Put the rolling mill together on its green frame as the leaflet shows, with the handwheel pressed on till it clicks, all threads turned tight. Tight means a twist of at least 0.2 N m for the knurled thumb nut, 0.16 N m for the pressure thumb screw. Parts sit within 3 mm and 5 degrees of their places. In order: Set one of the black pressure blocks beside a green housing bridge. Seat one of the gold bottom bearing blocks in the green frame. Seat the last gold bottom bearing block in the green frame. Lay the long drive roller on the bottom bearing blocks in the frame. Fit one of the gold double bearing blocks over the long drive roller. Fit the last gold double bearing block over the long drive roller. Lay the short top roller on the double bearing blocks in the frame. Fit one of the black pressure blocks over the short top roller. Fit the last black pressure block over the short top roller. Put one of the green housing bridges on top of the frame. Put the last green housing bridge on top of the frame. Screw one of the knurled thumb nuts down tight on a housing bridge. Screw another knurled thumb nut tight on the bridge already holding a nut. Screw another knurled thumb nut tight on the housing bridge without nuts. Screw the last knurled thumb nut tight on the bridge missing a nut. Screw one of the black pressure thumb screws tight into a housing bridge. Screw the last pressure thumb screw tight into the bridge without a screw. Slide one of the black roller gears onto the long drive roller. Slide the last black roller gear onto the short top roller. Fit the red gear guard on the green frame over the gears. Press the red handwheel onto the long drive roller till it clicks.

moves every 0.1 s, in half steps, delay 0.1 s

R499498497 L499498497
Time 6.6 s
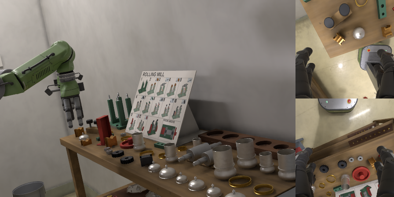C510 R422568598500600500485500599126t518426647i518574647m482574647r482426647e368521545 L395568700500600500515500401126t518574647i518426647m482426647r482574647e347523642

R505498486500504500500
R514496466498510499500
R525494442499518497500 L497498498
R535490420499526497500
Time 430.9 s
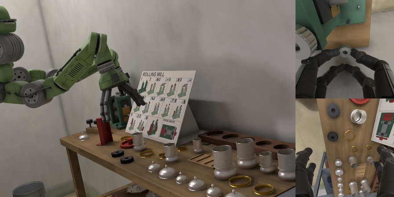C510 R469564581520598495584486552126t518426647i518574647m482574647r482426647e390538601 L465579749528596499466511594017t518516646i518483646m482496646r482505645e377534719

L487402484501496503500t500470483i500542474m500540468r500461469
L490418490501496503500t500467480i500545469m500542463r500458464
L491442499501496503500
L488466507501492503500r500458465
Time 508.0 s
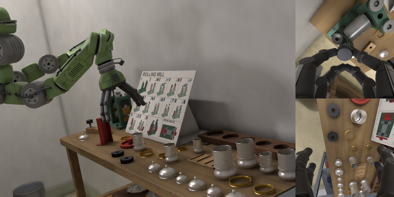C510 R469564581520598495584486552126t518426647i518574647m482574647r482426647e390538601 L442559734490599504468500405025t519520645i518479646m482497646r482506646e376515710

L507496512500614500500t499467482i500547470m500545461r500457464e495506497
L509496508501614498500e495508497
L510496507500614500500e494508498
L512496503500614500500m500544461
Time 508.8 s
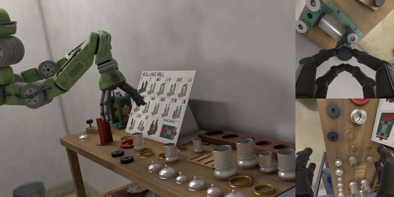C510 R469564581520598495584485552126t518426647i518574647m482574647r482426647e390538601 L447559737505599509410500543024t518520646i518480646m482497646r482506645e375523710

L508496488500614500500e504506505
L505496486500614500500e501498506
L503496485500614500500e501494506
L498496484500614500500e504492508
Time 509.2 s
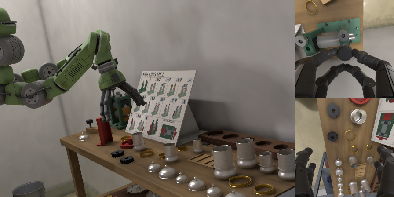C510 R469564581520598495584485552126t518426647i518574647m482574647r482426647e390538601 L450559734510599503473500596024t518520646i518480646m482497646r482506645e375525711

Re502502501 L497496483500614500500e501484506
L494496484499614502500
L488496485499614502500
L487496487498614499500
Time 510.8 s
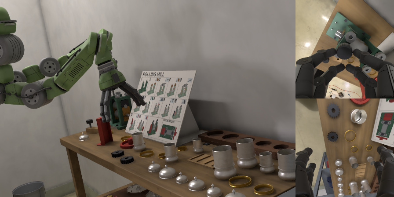C510 R469564581520598495584485552126t518426647i518574647m482574647r482426647e390538601 L444559729496599491591500458035t518525645i518474646m482491646r482511646e376519712

L510498500500408500500t500500501i500499501
L512498501500392500500t500497500i500503500r500504500
L509498504500388500500t500497500i500504500
L510498507500386500500
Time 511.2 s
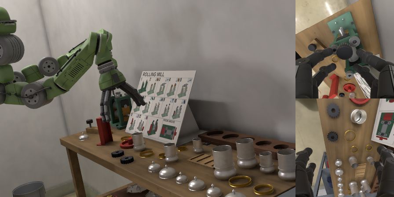C510 R469564581520598495584485552126t518426647i518574647m482574647r482426647e390538601 L447559728502599490598500519045t518530646i518469647m482473647r482527647e375518712

L508498510500386500500
L507498512500388500500
L505498513501386498500
L502498516501386498500e498504496
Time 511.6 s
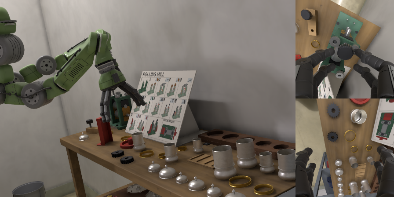C510 R469564581520598495584485552126t518426647i518574647m482574647r482426647e390538601 L449559731508599494550501586040t518528646i518472646m482473647r482527647e373516711

Re500496500 L497498515500388500500e502506497
L494500515500386500500e504506498
L492498516500386500500e504500498
L487500513500386500500e506500499
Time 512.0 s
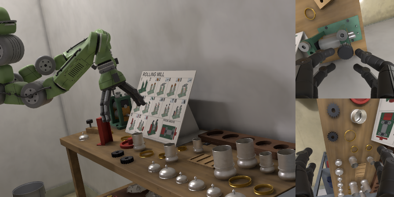C510 R469564581520598495584486552126t518426647i518574647m482574647r482426647e390538601 L450558734510599503468500595040t518528646i518472646m482473647r482527647e372516710

L486496510500386500500e507496497
L484500506500388500500e508496498
Re502502501 L484500506500386500500e507492500
L481498504500386500500e511494502
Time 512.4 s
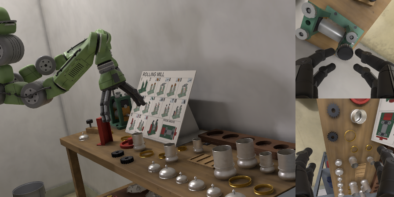C510 R469564581520598495584485552126t518426647i518574647m482574647r482426647e390538601 L447559736504599509408500539040t518528646i518472646m482473647r482527647e373516709

L481498499500386500500e509492501
Re502500501 L483498496500386500500e509490501
Re502502501 L483498493500386500500e508490503
Re503504499 L484500492502386501500e508492503
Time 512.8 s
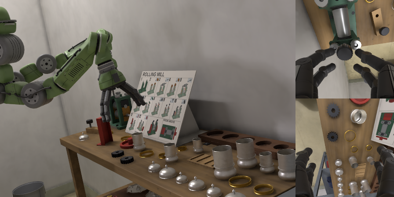C510 R469564581520598495584485552126t518426647i518574647m482574647r482426647e390538601 L444559736496600509410500456040t518528646i518472646m482473647r482527647e374514709

Re503504499 L488498489502386501500e507490505
Re503504499 L492498487500386500500e507490505
Re503504499 L493498486501386498500e504494505
L495498487500398500500e502496504
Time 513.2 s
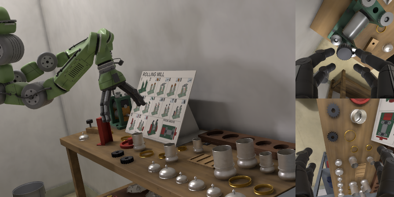C510 R469564581520598495584485552126t518426647i518574647m482574647r482426647e390539601 L442559734490599503473500404040t518528646i518472646m482473647r482527647e376512710

L497498491500418500500
L499498494500448500500t500496500i500505500m500506500r500495500
L498498496500478500500e502502501
Lt500496500i500505500m500506500r500495500
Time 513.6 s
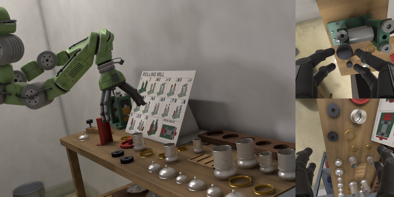C510 R469564581520598495584485552126t518426647i518574647m482574647r482426647e391539601 L442559731490599497533501406038t518527646i518473646m482474647r482527647e375510711

L497502501t500496500i500505500m500506499r500495500
Lt500496500i500499500m500506500r500495500
L497500501498502499500t500496500i500499500m500505500r500495500
Lt500501500m500505500r500495500
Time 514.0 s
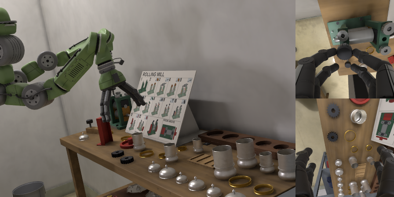C510 R469564581520598495584485552126t518426647i518574647m482574647r482426647e391539601 L442559731490599497535501406029t518522646i518477647m482481647r482520647e376511711

L496498502501502498500m500505500r500495500
Lm500505500r500495500
L496500499500502500500m500505500r500495500
Lm500505500r500495500
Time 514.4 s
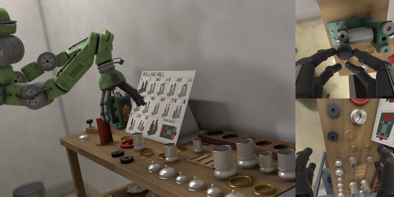C510 R469564581520598495584485552126t518426647i518574647m482574647r482426647e391539601 L442559731490599497534500406032t518523646i518475647m482487647r482514647e375512711

L497498501m500505500r500495500
Lm500505500r500495500
Lm500505500r500495500
L496500502500502500500t500494498i500510497m500509496r500491496
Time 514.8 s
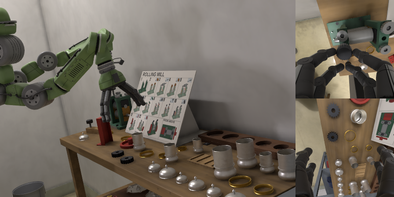C510 R469564581520598495584485552126t518426647i518574647m482574647r482426647e391539601 L442559731490599497533500406032t518523646i518475647m482493647r482509647e375512711

Lt500480492i500530488m500527483r500473484
Lt500500501i500502500m500503499r500497499
Lt500487496i500520493m500521489r500479489
Lt500474488i500537481m500537474r500463474
Lt500465480i500547470m500545460r500455461
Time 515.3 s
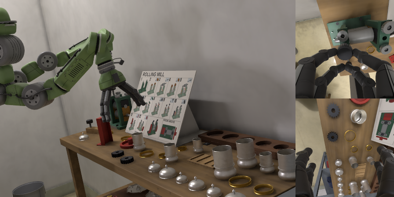C510 R469564581520598495584485552126t518426647i518574647m482574647r482426647e391539601 L442559731490599497532500405026t518520646i518479646m482496646r482506646e376512711

Li500546470m500544461
L497500501i500546470m500545461r500455462
Li500547470
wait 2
L497500505500524500500
L496500509500550500500
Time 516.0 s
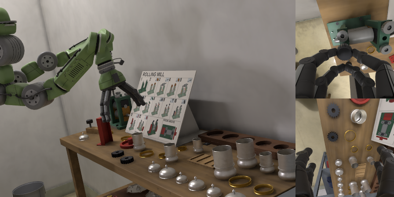C510 R469564581520598495584485552126t518426647i518574647m482574647r482426647e391539601 L442559731490599497532500405024t518519645i518479646m482496646r482505646e376512711

Re496490499 L497500512500580500500
L499500516500602500500e506520499
L500500517498612499500e501512498
L504500515500616500500e497508498
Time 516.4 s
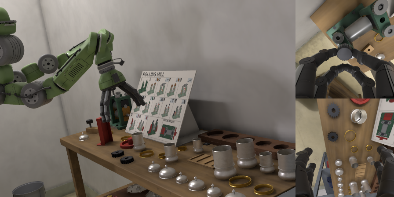C510 R469564581520598495584486552126t518426647i518574647m482574647r482426647e390538601 L442559734490599503478501402024t518519645i518479646m482496646r482505646e376515710

L508500513500616500500e498510496
L509500511500614500500e498514499
Re503500499 L512500508500614500500e498512499
L514500505500614500500
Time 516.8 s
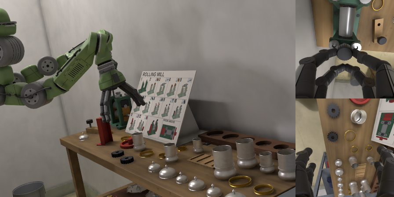C510 R469564581520598495584485552126t518426647i518574647m482574647r482426647e390538601 L444559737495599509412500452024t518519645i518479646m482496646r482505646e375518710

L514500500500616500500
L514500497500616500500
L513500495500614500500
L511500491500614500500e501510503
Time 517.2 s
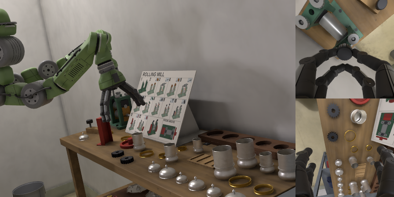C510 R469564581520598495584485552126t518426647i518574647m482574647r482426647e390538601 L447559737504599510406500535024t518519645i518479646m482496646r482505646e375523710

L508500488500614500500
L506500487500614500500
L503500485500616500500
Re502502501 L500500483500614500500e502494504
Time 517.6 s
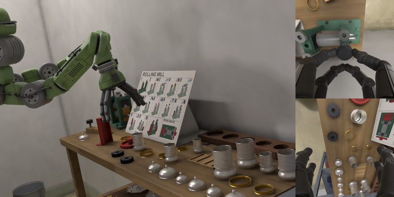C510 R469564581520598495584486552126t518426647i518574647m482574647r482426647e390538601 L450559735510599503465500594024t518519645i518479646m482496646r482505646e375526711

L496500485500614500500
L491500484500614500500
L488500485500614500500
L486500488500614500500
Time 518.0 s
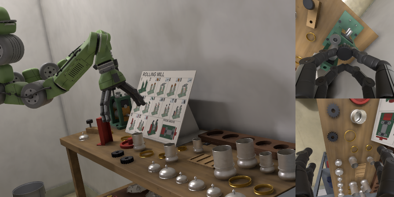C510 R469564581520598495584485552126t518426647i518574647m482574647r482426647e390538601 L450559731509599495548500588024t518519645i518479646m482496646r482505646e376525712

L484500492500614500500
L482500495500614500500
L481500496500614500500
L481500499500610500500t500474487i500538480m500537473r500463474
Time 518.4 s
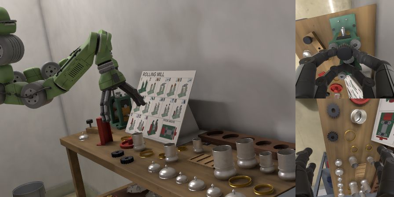C510 R469564581520598495584485552126t518426647i518574647m482574647r482426647e390538601 L447559729502599490598500522024t518519645i518479646m482496646r482505646e377524712

L483500503498592499500t500491497i500514495m500514493r500486493
L488498504498568499500t500501500i500500501m500500501r500500501
L491500503500538500500t500501500i500499500m500499500r500501500
L494500501t500501500i500499500m500499499r500501499
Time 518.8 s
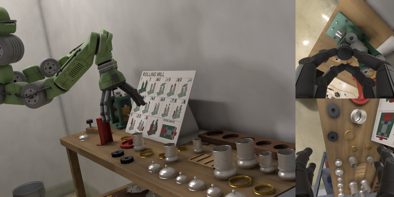C510 R469564581520598495584485552126t518426647i518574647m482574647r482426647e390538601 L444559729495599491589500455027t518521646i518478646m482495647r482507647e377520712

L497498501t500501500i500498500m500499499r500501499
L497498501500494500500t500505500i500495500m500494500r500506500
L500498500500474500500t500511500i500489500m500484500r500516500
L504498498500450500500t500509500i500492500m500480500r500518500
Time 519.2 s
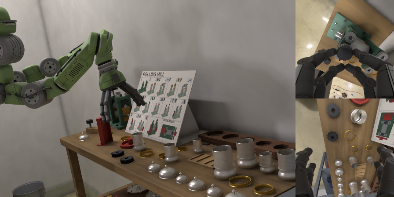C510 R469564581520598495584485552126t518426647i518574647m482574647r482426647e390538601 L444559729495599491587501451032t518524646i518475647m482492646r482509646e377519712

L508496498500420500500t500504501i500497500
L510498500501396498500t500498501i500502500
L511498502501386498500t500496500i500504500
L511498505500386500500t500496500
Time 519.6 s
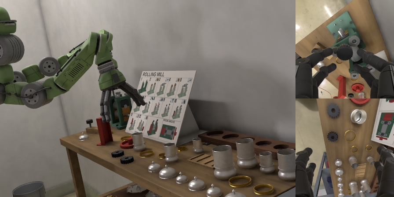C510 R469564581520598495584485552126t518426647i518574647m482574647r482426647e390538601 L446559729500599490600501505047t518531647i518469647m482474647r482526646e375518712

L510498510498386499500t500498500
L509498511501386498500
L505498513501386498500
L503498514500386500500e498500496
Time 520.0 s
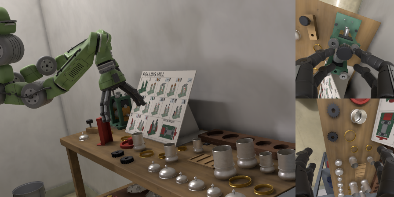C510 R469564581520598495584485552126t518426647i518574647m482574647r482426647e390538601 L449559731508599494561500579040t518528647i518472647m482472647r482527646e373517711

L500498514500386500500e501506498
L497500515500386500500e502504497
L493498514501386498500e502500497
L490500515500386500500e504500498
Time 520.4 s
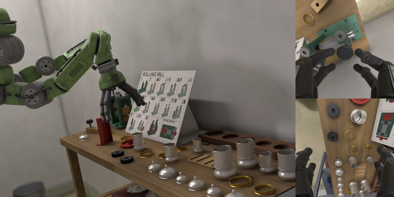C510 R469564581520598495584485552126t518426647i518574647m482574647r482426647e390538601 L450559734510599502481500598040t518528647i518472647m482472647r482527646e373517710

L487500513500386500500e506496499
L486498510500384500500e507496500
L483498508500386500500e508498498
L482498505500386500500e509496501
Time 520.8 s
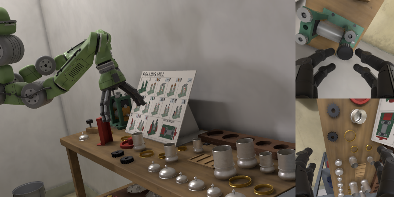C510 R469564581520598495584485552126t518426647i518574647m482574647r482426647e390538601 L448559737505599509413500550040t518528647i518472647m482472647r482527646e373516710

L481498499501386498500e509492501
L481498496500384500500e509492501
Re502502501 L482500495500384500500e508488503
Re503504499 L485498494500386500500e509486504
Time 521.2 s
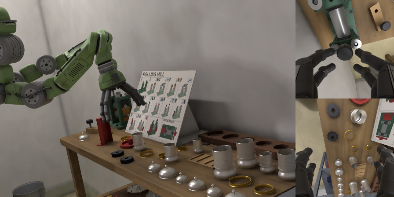C510 R469564581520598495584485552126t518426647i518574647m482574647r482426647e390538601 L444559737497599510406500467040t518528647i518472647m482472647r482527646e374515709

Re503504499 L486498488500386500500e508488503
L489500488500384500500e507496505
L492498487500384500500e507496505
Re502502501 L495498487500388500500e504494505
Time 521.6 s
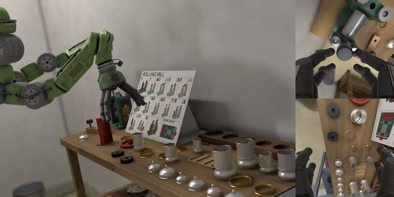C510 R469564581520598495584485552126t518426647i518574647m482574647r482426647e391539601 L442559734490599504463500407040t518528647i518472647m482472647r482527646e375513710

Re503504499 L496498488500408500500e502492504
Re503506499 L498498492500434500500t500497500i500503500m500503500r500498500e501490503
L498498496500464500500t500495500i500505500m500505500r500495500
Lt500495500i500505500
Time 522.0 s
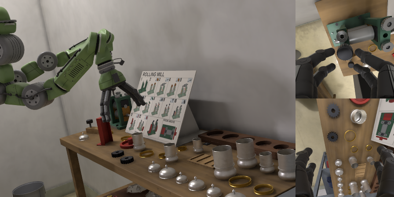C510 R469564581520598495584485552126t518426647i518574647m482574647r482426647e391540601 L442559732490599497530500404039t518527647i518472647m482473647r482527646e375512711

Lt500495500i500505500m500505500r500495500
L497500501t500495500i500505500m500505500r500495500
Lt500500499i500501500m500505500
L496500502500502500500t500501500m500505500r500495500
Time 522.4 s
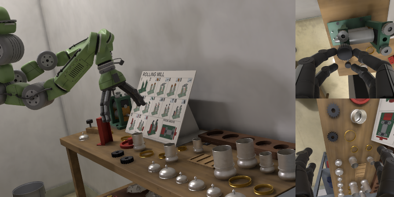C510 R469564581520598495584485552126t518426647i518574647m482574647r482426647e391540601 L442559731490599497535500406029t518522647i518477647m482479647r482521646e375511711

Lm500505500r500495500
Lm500505500
Lm500505500r500495500
L496498499500502500500m500505500r500495500
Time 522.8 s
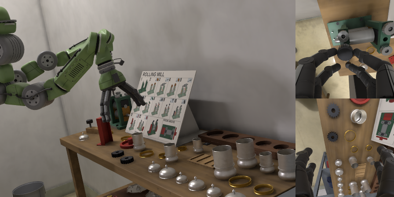C510 R469564581520598495584485552126t518426647i518574647m482574647r482426647e391540601 L442559732490599497534500406031t518524647i518477647m482485647r482516646e375511711

Lm500505500r500495500
Lm500505500r500495500
L497500501m500505500r500495500
L497500501501502498500m500505500r500495500
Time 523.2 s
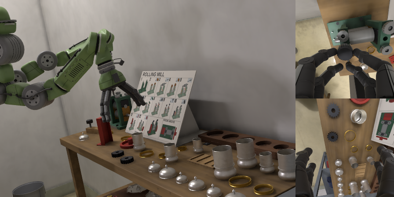C510 R469564581520598495584485552126t518426647i518574647m482574647r482426647e391540601 L442559732490599497533500406031t518524647i518477647m482491647r482510647e375511711

Lt500498500m500502500r500497500
Lt500485494i500520492m500518490r500482490
Lt500472487i500538480m500534475r500466476
Lt500468484i500543475m500539469r500462470
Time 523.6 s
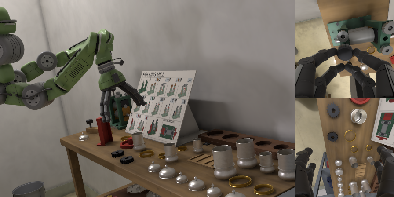C510 R469564581520598495584485552126t518426647i518574647m482574647r482426647e391540601 L442559732490599497532501405028t518522647i518478646m482494646r482506646e375512711

L496496502500504500500t500468484i500544474m500539469r500461470
L495496504500524500500t500468483i500544473r500461469
L495498507500548500500m500539469
L497498512498578499500m500540468
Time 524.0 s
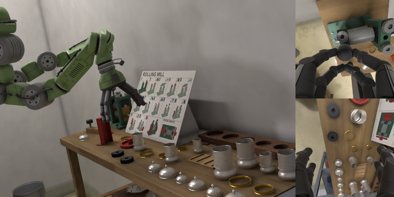C510 R469564581520598495584486552126t518426647i518574647m482574647r482426647e391540601 L442560732490599498525501403025t519520646i518480646m482496645r482505645e375512711

L497498515498602499500t500466481i500546470m500541465r500459466
L500496514500612500500i500547470m500542465r500459465e504518498
L504496515500614500500e499510497
L507498514500614500500e499510497
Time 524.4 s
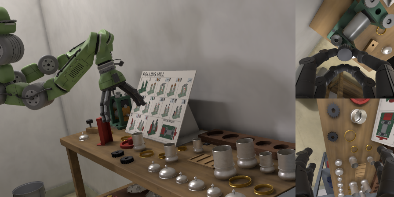C510 R469564581520598495584485552126t518426647i518574647m482574647r482426647e391540601 L442560735491599504457500410025t519520646i518480646m482496645r482505645e376516710

L509496511500614500500e497512498
Re493484503 L512496508500614500500e497512498
L513498506500616500500e499522502
L512498503498616499500e497520501
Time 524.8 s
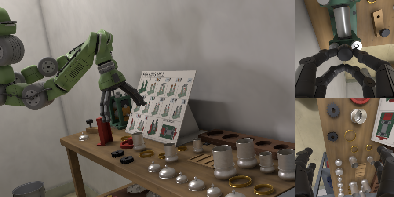C510 R469564581520598495584486552126t518426647i518574647m482574647r482426647e390538601 L445560737497599510404500472024t519520646i518480646m482496645r482505645e375519710

L513496499498614499500
L512498496500614500500
L510498492500614500500
L507498490500614500500
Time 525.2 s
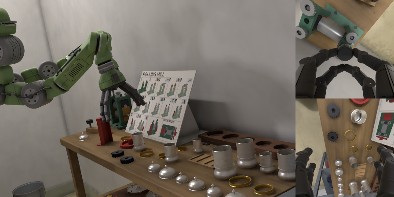C510 R469564581520598495584485552126t518426647i518574647m482574647r482426647e390538601 L448560736505599509416500554024t519520646i518480646m482496645r482505645e375524710

L505496489498614499500
L502498487498616499500e503500507
L500498486500616500500
L496498485500614500500
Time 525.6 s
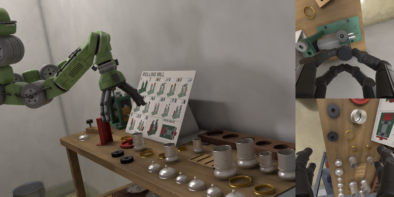C510 R469564581520598495584486552126t518426647i518574647m482574647r482426647e390538601 L450560734510599501486500599024t519520646i518480646m482496645r482505645e375527711

L493496486500614500500
L491498489500616500500
L488498489500616500500
L484496492500614500500
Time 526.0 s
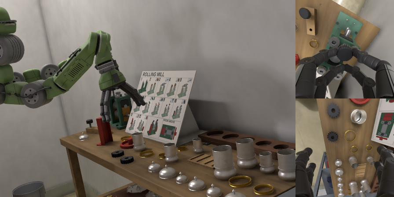C510 R469564581520598495584485552126t518426647i518574647m482574647r482426647e390538601 L449560730508599493565500576024t519520646i518480646m482496645r482505645e376527712

L485496494499614502500
L482498498500614500500
L481496499500612500500t499474487i501538479m500534475r500466476
L484496502500592500500t500490497i500514496m500513494r500487494
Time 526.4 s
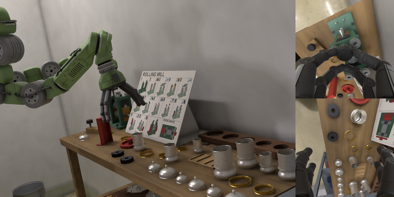C510 R469564581520598495584485552126t518426647i518574647m482574647r482426647e390538601 L446560729500599489600500501024t519520646i518480646m482496645r482505645e377523712

L489498502500568500500t501500500i500499500m500500501r500500501
L492498502500538500500t500501500m500499500r500501500
L494498501500514500500t500502499i500499499m500499499r500501499
Lt500502500i500499500m500499499r500501499
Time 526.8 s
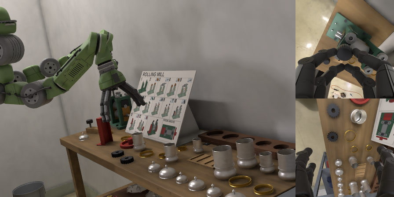C510 R469564581520598495584485552126t518426647i518574647m482574647r482426647e390538601 L444560729494599491587501451029t520522646i518477646m482493646r482507646e377520712

L497498501500494500500t500505500i500496500m500494500r500507500
L500498500500472500500t499509501i500491501m500484501r500516501
L504498498500448500500t499506500i500493500m500481501r500518501
L507498497500420500500t499502500i500497500
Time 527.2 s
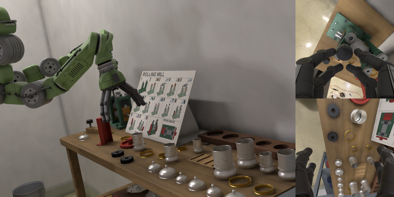C510 R469564581520598495584485552126t518426647i518574647m482574647r482426647e390538601 L444560729495599491590501457039t519527646i518473646m482487646r482514646e377519712

L510498500501398498500t500498500i500502500r500507500
L511498502501388498500t500497500i500503500r500503500
L511498505500386500500
L509498508500386500500
